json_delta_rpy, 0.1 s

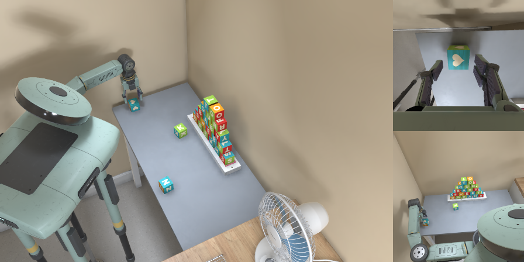R 760 138 78, 0 0 -100, 74 -67 0, 68. Camera -559 -819 1620, 60 27 -75, 39 -92 -1

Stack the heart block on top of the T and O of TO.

{"arm": {"position": {"x": 1.3, "y": 0.6, "z": -5.5}}}
